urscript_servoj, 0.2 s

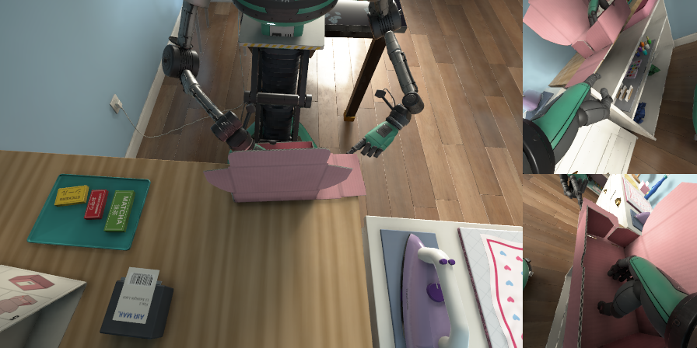R joints 32 21 -41 93 53 -69 -34, 465 -10 817, 1 0 -100, 32 95 0, 57, tips 15 12 124, 21 84 125, 4 84 125, -13 86 121, -28 88 109. L joints -28 24 22 107 80 -60 -74, 315 314 742, 16 -17 -97, -69 69 -23, 0, tips 32 -83 88, 27 -143 96, 5 -40 64, -10 -38 59, -21 -38 54. Torso joints 292. Base. Camera 861 28 1551, -47 -6 -88, -10 99 -2
servoj([0.5609, 0.3710, -0.7118, 1.6156, 0.9329, -1.1956, -0.5905]) # right
rq_move(104) # right
set_thumb([0.015, 0.012, 0.124]) # right
set_index([0.021, 0.084, 0.125]) # right
set_middle([0.004, 0.084, 0.125]) # right
set_ring([-0.013, 0.086, 0.121]) # right
set_little([-0.028, 0.088, 0.109]) # right
servoj([-0.4959, 0.4151, 0.3754, 1.8699, 1.3891, -1.0513, -1.2852]) # left
rq_move(255) # left
set_thumb([0.032, -0.083, 0.088]) # left
set_index([0.027, -0.143, 0.096]) # left
set_middle([0.005, -0.040, 0.064]) # left
set_ring([-0.010, -0.038, 0.059]) # left
set_little([-0.021, -0.038, 0.054]) # left
set_torso([0.292])
set_base([0.000, 0.000, 0.0000])

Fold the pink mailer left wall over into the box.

servoj([0.5559, 0.3701, -0.7152, 1.6000, 0.9333, -1.1895, -0.6001]) # right
rq_move(94) # right
set_thumb([0.015, 0.009, 0.124]) # right
set_index([0.021, 0.085, 0.125]) # right
set_middle([0.004, 0.086, 0.126]) # right
set_little([-0.028, 0.089, 0.109]) # right
servoj([-0.4720, 0.4632, 0.3767, 1.9205, 1.3593, -1.0850, -1.1836]) # left
set_index([0.027, -0.144, 0.096]) # left
set_middle([0.006, -0.040, 0.064]) # left
set_ring([-0.010, -0.037, 0.059]) # left
set_little([-0.020, -0.038, 0.054]) # left
set_base([0.000, 0.000, 0.0001])
